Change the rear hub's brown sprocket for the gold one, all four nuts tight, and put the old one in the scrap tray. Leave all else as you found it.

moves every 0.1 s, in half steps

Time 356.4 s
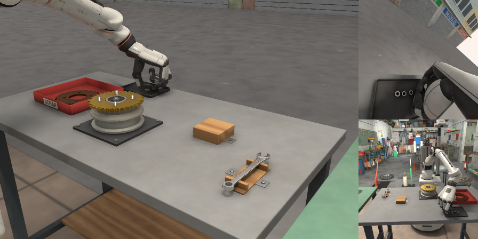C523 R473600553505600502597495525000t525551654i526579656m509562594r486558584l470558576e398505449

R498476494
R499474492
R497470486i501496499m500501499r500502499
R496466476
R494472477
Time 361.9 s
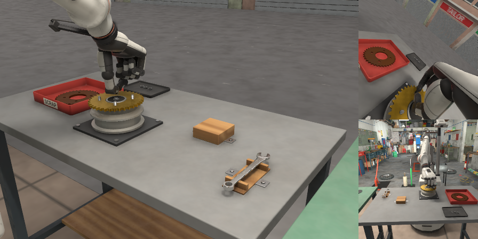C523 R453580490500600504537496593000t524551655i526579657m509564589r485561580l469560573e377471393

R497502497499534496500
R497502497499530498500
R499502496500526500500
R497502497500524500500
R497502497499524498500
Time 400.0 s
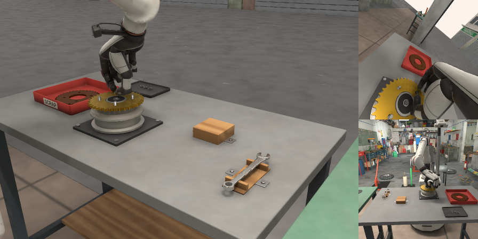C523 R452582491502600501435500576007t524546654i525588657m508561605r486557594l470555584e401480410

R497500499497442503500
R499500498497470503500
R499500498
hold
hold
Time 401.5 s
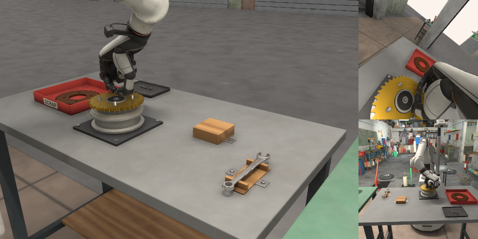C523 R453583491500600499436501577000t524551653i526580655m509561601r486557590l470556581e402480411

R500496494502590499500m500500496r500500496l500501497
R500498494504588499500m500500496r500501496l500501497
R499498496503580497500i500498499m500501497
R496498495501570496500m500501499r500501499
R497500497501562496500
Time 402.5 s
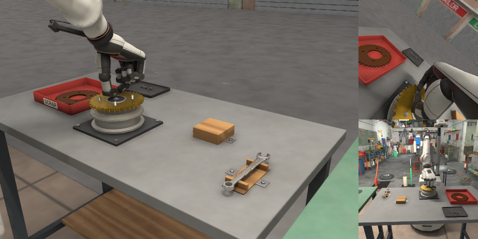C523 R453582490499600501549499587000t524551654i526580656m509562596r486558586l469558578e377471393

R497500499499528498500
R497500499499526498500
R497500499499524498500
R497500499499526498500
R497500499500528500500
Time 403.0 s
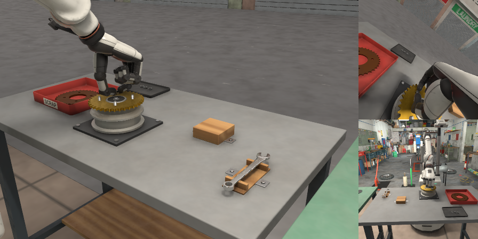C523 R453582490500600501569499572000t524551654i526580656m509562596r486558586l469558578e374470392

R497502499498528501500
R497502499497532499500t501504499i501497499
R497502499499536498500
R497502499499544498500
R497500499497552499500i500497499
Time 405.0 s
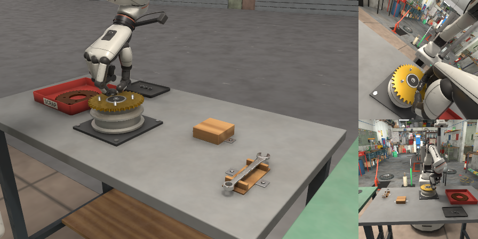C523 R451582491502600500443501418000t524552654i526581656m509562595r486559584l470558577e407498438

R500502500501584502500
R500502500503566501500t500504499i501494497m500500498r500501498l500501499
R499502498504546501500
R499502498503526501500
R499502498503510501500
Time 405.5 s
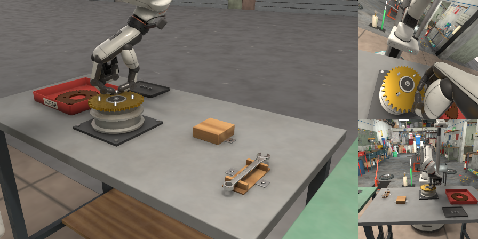C523 R451582491501600499405501468000t524551653i526580656m509563592r486560583l469559575e412497432

Rt501506499i501493497m500500498r500501498l501500498
hold
Rt501505499i501494498l500500498
Rt500502499i500498499m500500501r500500501l500500501
Rt500499500i500501500
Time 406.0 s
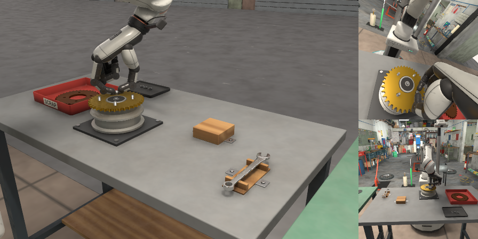C523 R451582491501600500405501469000t524552654i526581656m509563591r486560581l469559573e412497432

Rt500498500
Rt500497500i500502500
Rt500497500i500503500
Rt500495500i499507500m500500502r500499501l500499501
Rt501495501i499509501m500499507r500500504l500499502
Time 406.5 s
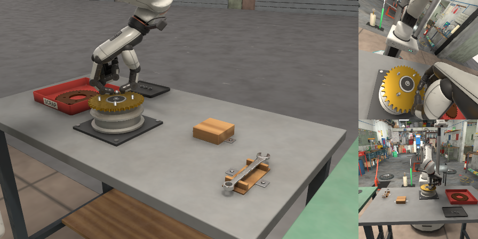C523 R451583491501600500405501469006t523547653i526585655m509563593r486560583l469558575e412497432

Ri498509502m500499510r499501505l501497505
Ri498507502r500500505
Ri498505502m500500503l501499503
Rt500499501m500500503r500500503l501500502
R499498498i499503502m500500503r500500503l501500502
R499476498500498500500i499503503l500500502
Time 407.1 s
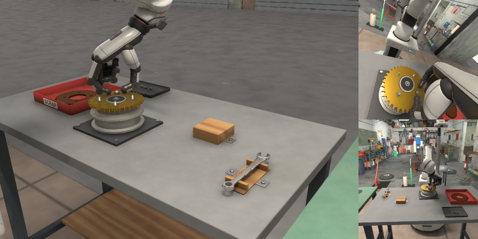C523 R451582491501600500405501469012t524543655i524592656m509562603r486560590l470556581e412497432

R500454500500492500500t501502499i500501501r500497504l500500503
R501452508502474499500t501504498i501496498m500500498r500498500l500500501
R504470516501456497500t500506497i501493496m500500495r500500496l501501497
R505484519499448498500t500499500i500499499m500500501r500499501l501500501
R505492519499444498500t500499500i500499500m500500502r500499502l501500501
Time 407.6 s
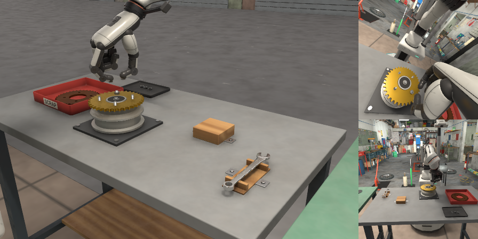C523 R452573494501600502418502443006t525548653i525589655m509562601r486558590l470556581e411499436

R506498523499438496500t500501500i500498500m500500499r500500499l500500499
R507500525501430496500t500504499i500495499m500500495r500500496l501501496
R508500529501420497500t500498501i500500501m500500502r500500502l500500502
R511498530501414497500t500496502m500500503r500500503l500500502
R512500532503408497500r500500503
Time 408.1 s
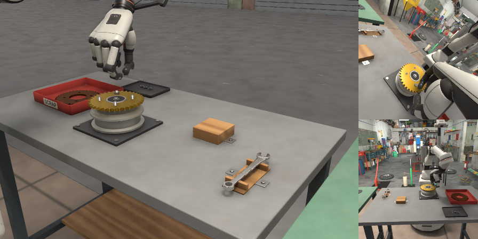C523 R455573502500600505474505404008t525546654i525589656m509561603r486557592l470556583e404502444

R512498534503408497500m500501502r500500501l500500502
R514496539503408497500r500500501
R516498545504406499500
R519498557503406497500
R523496570501408496500
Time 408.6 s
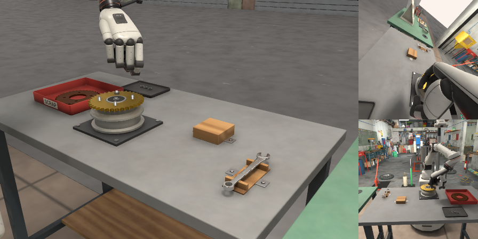C523 R459573514496600505558506419011t525544655i525589656m509562605r486557594l469556585e395495441

R526496584500410494500
R530496593499414492500
R530498600500418489500
R532502601504422488500
R530518593507428489500
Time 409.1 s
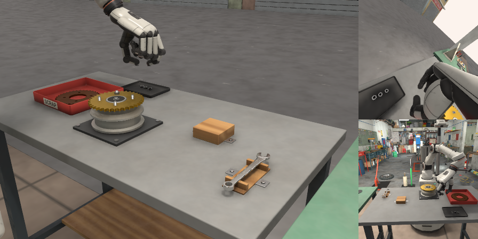C523 R467574539500600498599500485011t525544655i525589656m509562605r486557594l469556585e394498445

R527536582507436489500
R517556553505458492500
R508562521507482495500
R501556504
R501538497
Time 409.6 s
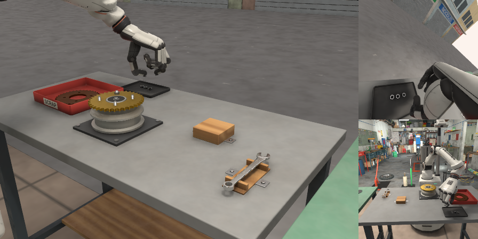C523 R471586552505600499598495518011t525544655i525589656m509562605r486557594l469556585e396502448

R499520498
R499506498
hold
hold
hold
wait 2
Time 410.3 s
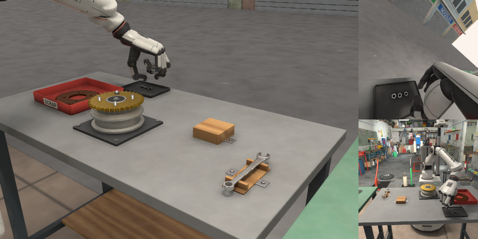C523 R471590552505600501598494518011t525544655i525589656m509562605r486557594l469556585e396502448

R498516511500494500500
R494532525500488500500
R494538525500490500500
R497530516502492499500
R498526505
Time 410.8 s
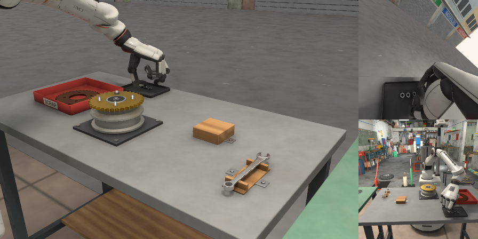C523 R470598557505600501597495525011t525544655i525589656m509562605r486557594l469556585e397506451

R500520500
R501514497
R501510497
hold
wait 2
Rt500504500i500495500
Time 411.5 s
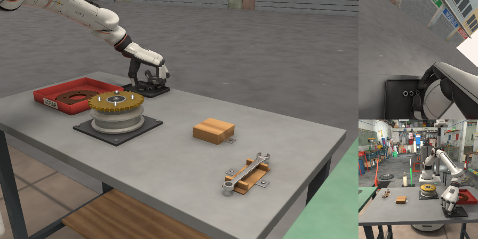C523 R470602557505600502597494525010t524544654i525589656m509562605r486557594l469556585e397507452

hold
R501500497t500504500i501495500
Ri501495500
Rt500502500i501495500
Rt500502500i500495500
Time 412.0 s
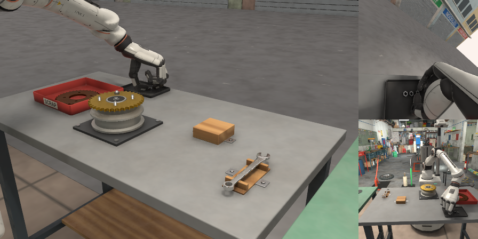C523 R470602558505600502597494525002t525549654i526582656m509562605r486557594l469556585e397507452

R499498496t500503500i500495500
Rt500503500i500495500
Rt500500499i500499500l501500499
Rt500502498i500498498m500500497r500500497l501500497
Rm500499495r500500496l501501496
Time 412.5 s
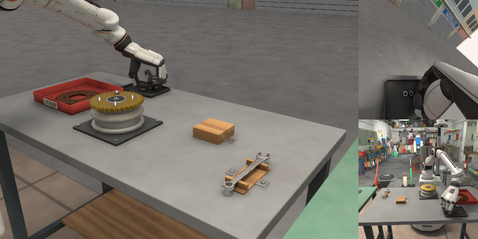C523 R470602557505600502597494525000t524550654i526579657m509562604r486557593l470556584e397507452

Rt501504499i501496498r500500496
Rm500500495r500500496l501501496
R501494497m500500495r500500496
R501490497r500500496l500501497
R499484498t500504499m500500496r500501496l500500497
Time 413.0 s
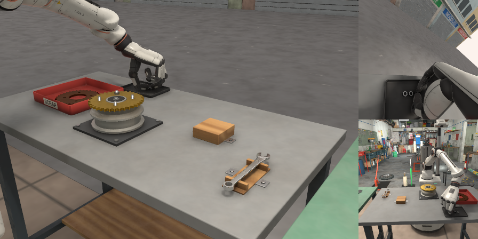C523 R470601557505600502597494525000t525550654i526578656m510562597r486557587l470557578e397507452

R499478496
R499474492m500501497r499501497l500501497
R498472488
R497466480m500501498r499502498
R495466474
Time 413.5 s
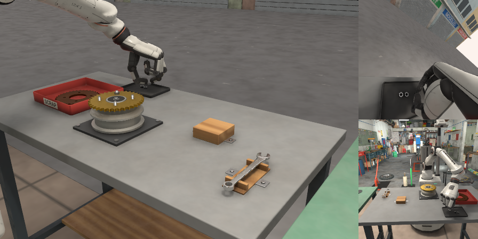C523 R469594555506600502597494525000t524551654i526578656m510563592r486558582l469559574e396503449

R497478480
hold
hold
hold
R496474482
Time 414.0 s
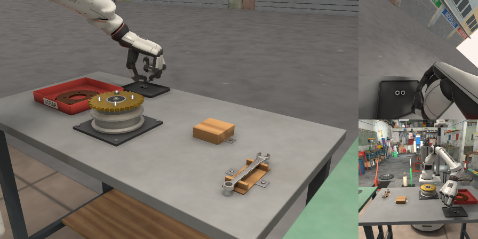C523 R469592553505600502597494525000t524551654i526578656m510563592r486559582l469559574e395500447

R491448463
R488422445500498500500
R485418435499492503500
R480430427499472503500
R476450422498452501500
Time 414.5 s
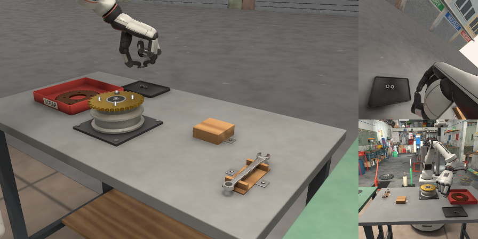C523 R465574539505600503594494535000t524551654i526578656m510563592r486559582l469559574e390485430

R477472432498446501500
R481486443501446502500
R486498456501454502500
R489498464501462502500
R489498470501466502500
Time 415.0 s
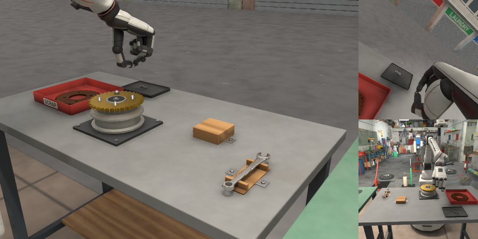C523 R460571525505600504569494572000t524551654i526578656m510563592r486559582l469559574e386476412

R490498472501470502500
R490498474501472502500
R491498476501472502500
R493500475499472503500
R490500474499470503500
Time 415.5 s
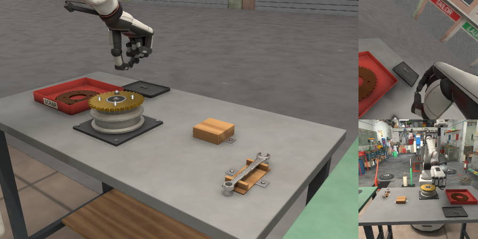C523 R458571519504600505549494587000t524551654i526578656m510563592r486559582l469559574e385474406

R490500472501468502500
R490498472501468502500
R488498468501464502500
R487498464501460502500
R486500461501454504500
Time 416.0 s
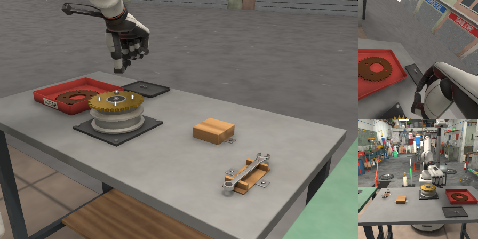C523 R454571510502600505515494599000t524551654i526578656m510563592r486559582l469559574e386473403

R485500459499450504500
R482500451499442503500
R481500447499436503500
R480502444499434503500
R478502440497430503500
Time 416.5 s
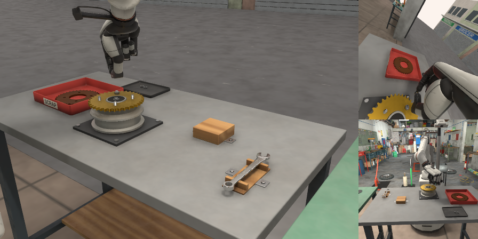C523 R449571497500600506460494592000t524551654i526578656m510563592r486559582l469559574e391475404

R476502439497426503500
R476504439495424504500
R477506442495430504500t501504498i500498499
R480512452495440504500
R487522464495458504500
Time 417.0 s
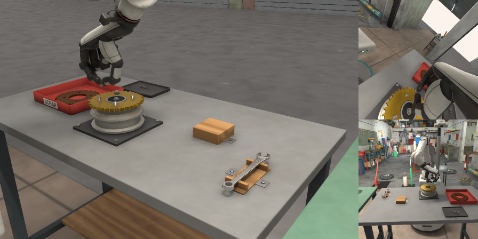C523 R443573482498600505413496549000t524551654i526579656m510563592r486559582l469559574e398478408

R492530477495474504500
R495528487495486504500
R496524495
R499516498
R499512498
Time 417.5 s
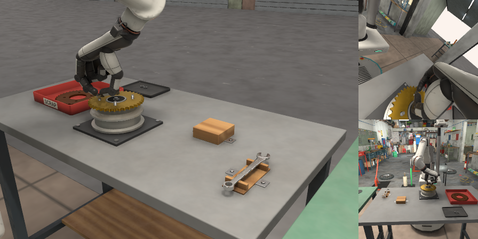C523 R442580479495600502408495538000t525551654i526579656m510563592r486559582l469559574e401480411

hold
hold
Rt501503499
Rm500500501r500500501l501500501
R499500498500508500500t501504499i500496499
R499500498500526500500i501496499m499500500r500501500l501500500
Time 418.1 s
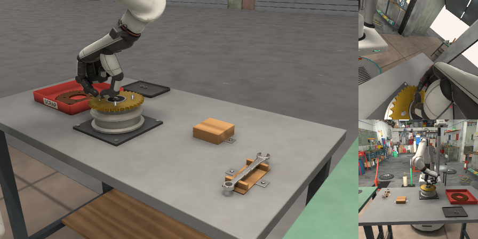C523 R442580479495600502410495542000t525551654i526579657m510563592r486559583l470559575e401480411

R501500497499550498500m500501498r500501498l500500498
R502500495499576498500t501505498
R502500495501592497500m500501498r500501498
R502500493501598497500
R502500493503596497500
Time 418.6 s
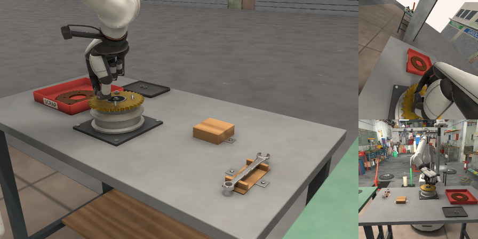C523 R443580479497600502457497590000t525551654i526578657m509564590r486561580l469559573e387473398

R500500494503586497500
R500500494501578496500
R498500494501568496500
R498500494501560496500
R499502496499550498500
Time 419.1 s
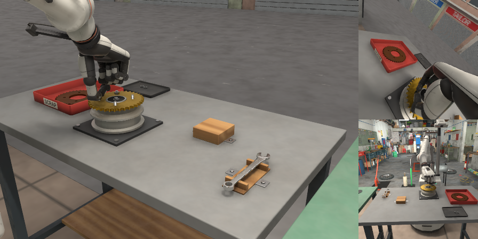C523 R444580478500600504530496595000t525551654i526579657m509564590r486561580l469559573e368470385

R499502496499542498500
R497502497499536498500
R497502497499532498500
R497502499499526498500
R497502499499524498500
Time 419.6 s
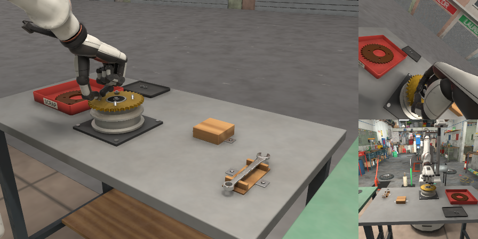C523 R443580477502600503557496582000t525551654i526579657m509564590r486561580l469559573e363470380

R499502498499524498500
R499502498500522500500
R497502499500522500500
R497502499498524501500
R497502499498524501500
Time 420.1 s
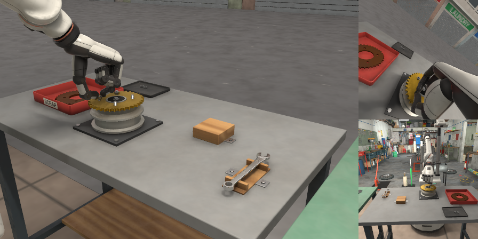C523 R443580477502600503573497569000t524551654i526579657m509564590r486561580l469559573e362470378

R497502499499526498500
R497502499499532498500
R497502499498540501500
R497502499498550501500
R497502499497560499500
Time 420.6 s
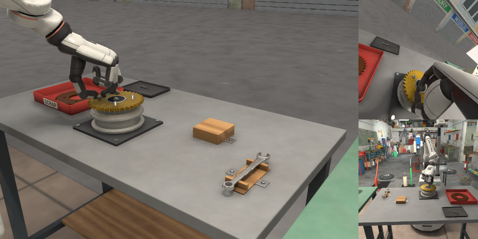C523 R443580477502600502594497534000t525551654i526579657m509564590r486561580l469559573e365470379

R497502499498574501500
R497502499498586501500
R496502499498596501500
R496502501498600501500
R496504501497604503500
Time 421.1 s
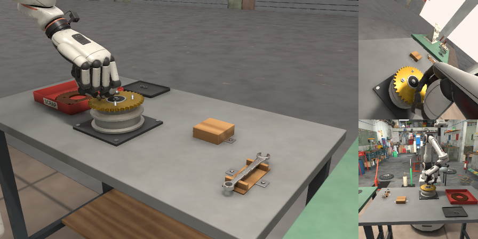C523 R441580476503600501587498450000t525551655i526578657m509564590r486561580l469559573e374471398

R497504503497606503500
R499504503499606503500
R499504503499608503500
R499504504499608504500
R501504504501606502500
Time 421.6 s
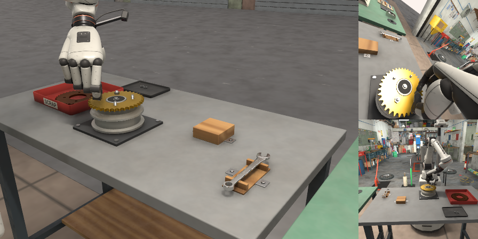C523 R440581477501600499504499400000t524551654i526579657m509564590r486561580l469559573e387480423

R503504503501608502500
R503504503501608502500
R504504501503604501500
R504504501503596501500
R506502498503578501500
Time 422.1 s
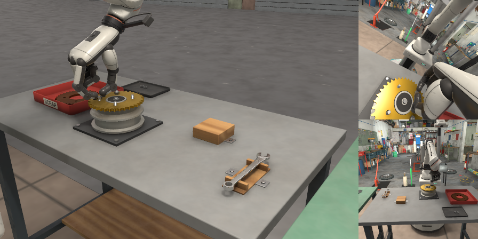C523 R441581478501600498420500440000t524551654i526579657m509564590r486561580l469559573e401487427

R506502498504550501500
R503502497504524501500
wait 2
Rt501502499i500497499
Rt500501500i500499500
R503502497500498500500t500499500i500501500
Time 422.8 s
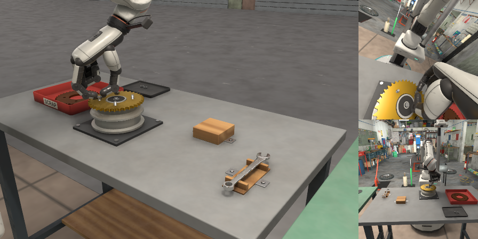C523 R441581478501600500412501453000t524551654i526579657m509564590r486561580l469559573e403486424

Rt500498500i500502500
R501502497502498499500t500497500i500502500
R501500497502494499500t500497500i500503500
R499498496500478500500t500495500i499507500m500499504r500499502l500499502
R497498497500458500500t500497500i499508499m500498509r500498506l501498505
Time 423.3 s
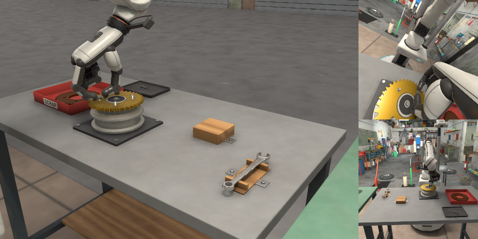C523 R441581478501600500416501446005t524548654i526584657m509564590r486560581l469558573e402487425

R497500497500430500500i499504500m500497511r500498505l500499504
R497500497500404500500m500499510r500496506l501498508
R499500496497394499500m500500506r500497505
R498498494497392499500r500498505l501499506
R498498494497392499500m500500502
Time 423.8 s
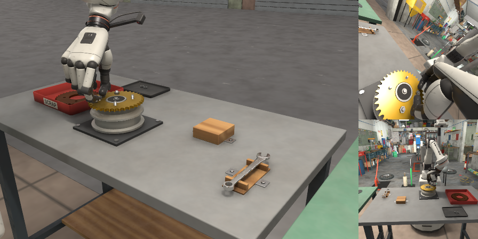C523 R441582478500600501476501403008t524546654i525588657m509562603r486556589l470555582e392483426

R501496496499392498500r500501502
R501496496499394498500r500501502
R502496495499394498500r500501502
R502496495501394497500
R501496497501394497500
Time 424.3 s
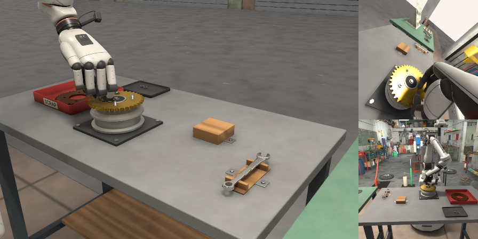C523 R441582477499600500570501429008t524546654i525588657m509561605r486557593l470556584e378473407

R501496497501396497500
R501496497504398499500
R501498497504404499500
R501498497504412499500
R501496497504426499500
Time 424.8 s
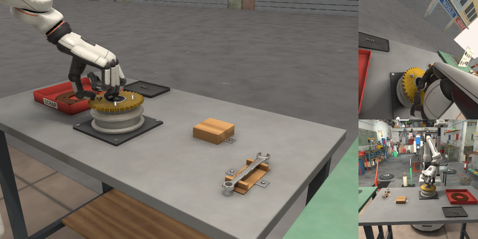C523 R442582477499600499597501525008t524546654i525588657m509561605r486557593l470556584e368470383

R501496497504440499500
R502496499504452499500
R503496501504460499500
R502498499503464501500
R502498499503468501500
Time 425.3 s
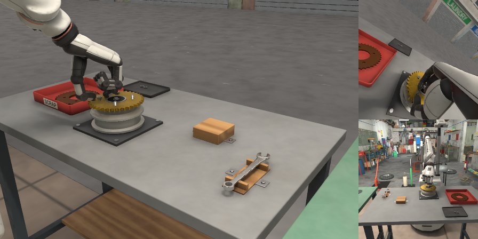C523 R442581477500600500576500565008t524546654i525588657m509561605r486557593l470556584e364470379

R502498499502472499500
R502498499502474499500
R502498499503472501500
R502498499503472501500
R500498500503470501500
